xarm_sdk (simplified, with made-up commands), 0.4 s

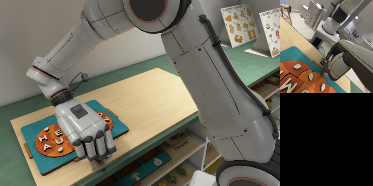R 458 2 825, -9 2 -100, -98 18 9, 5, tips 24 48 154, 26 86 156, 9 62 106, -14 57 93, -30 56 85. Base. Camera 110 336 1313, 43 -75 -50, -87 -49 -3
arm.set_servo_cartesian([457.6, 2.1, 825.4, 174.7, 0.0, -100.2])
arm.set_gripper_position(31)
arm.move_thumb(24.5, 47.6, 154.4)
arm.move_index(25.7, 86.0, 156.0)
arm.move_middle(9.1, 61.6, 105.5)
arm.move_ring(-14.0, 56.7, 93.5)
arm.move_little(-30.1, 55.8, 84.8)
base.move(0.0, 0.0, 0.0)

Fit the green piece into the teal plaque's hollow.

arm.set_servo_cartesian([457.4, 2.4, 823.6, 174.7, 0.0, -100.1])
arm.set_gripper_position(13)
arm.move_thumb(24.5, 50.6, 154.4)
arm.move_index(25.7, 84.0, 156.0)
arm.move_middle(9.1, 61.6, 105.6)
arm.move_ring(-14.0, 56.7, 93.4)
arm.move_little(-30.5, 55.8, 84.5)
base.move(-0.1, -0.1, 0.0)
